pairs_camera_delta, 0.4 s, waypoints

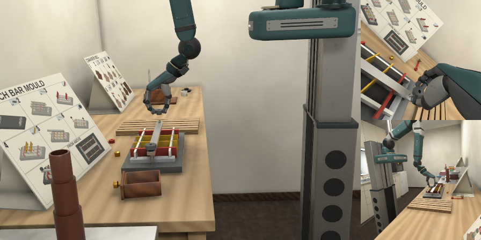R -75 -35 1290, 5 96 26, -99 1 15, 24, tips 16 28 124, 24 65 125, 5 67 124. Base. Camera 412, -5 -96 -26

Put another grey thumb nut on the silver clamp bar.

position x=+1 y=+15 z=+5 rotation rx=+0.0 ry=+0.0 rz=+0.1 grip=-15 thumb thumb_x=+0 thumb_y=+13 thumb_z=-3 index index_x=-1 index_y=-6 index_z=-2 middle middle_x=+0 middle_y=-8 middle_z=-3 | base forward=+0 left=+0 turn_left=+0.0
